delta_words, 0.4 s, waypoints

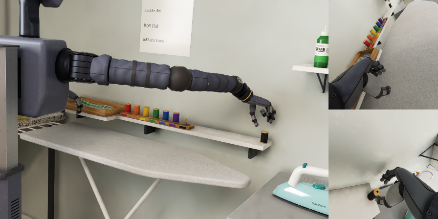R 446 341 1629, 28 96 6, 93 -29 21, 44, tips 15 17 125, 24 76 126, 6 76 126, -10 40 66, -22 39 60. L -439 421 1912, 9 100 2, -99 9 -13, 45, tips 15 -17 124, 21 -77 125, 4 -76 126, -13 -78 122, -28 -79 109. Base. Camera 1403, 1 19 98, 100 -7 0

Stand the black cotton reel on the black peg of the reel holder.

R right 13 down 13 near 5 tipaway 0 close 1t500500500i500499500m500500500r500500500l500500499 L open 1t500500500i500500500m500500500r500500500l500500500 B500500500
